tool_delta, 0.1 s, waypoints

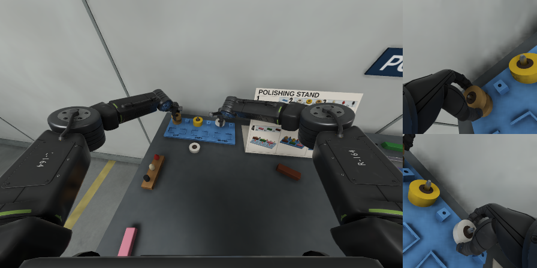R 105 507 546, -2 100 3, 0 -3 100, 45, tips 13 9 105, 20 67 105, 6 67 105, -9 36 47, -19 35 42. L -142 496 582, 3 100 4, -11 4 -99, 45, tips 13 -11 104, 19 -68 106, 6 -69 105, -8 -36 47, -18 -35 43. Base. Head 0 48. Camera 558, 0 75 67, 100 0 0

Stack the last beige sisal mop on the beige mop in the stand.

R500499509500500500485t500511499i500495500m500494499r501499500l501500500 L500501507500500500484t501487499i500507499m500505499r500501500l501501501 B500500500 E498500
